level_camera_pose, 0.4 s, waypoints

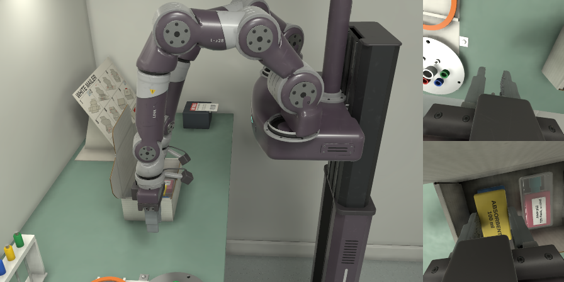R -197 725 1035, -21 98 2, 7 0 100, 49. L -159 688 824, -2 100 -1, 7 1 100, 28. Base. Camera 1650, -1 48 88, 100 2 0
R451681509479598502507500600049 L460672456498600499507501600028 B500500500

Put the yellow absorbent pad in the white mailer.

R451690509479598501507500600047
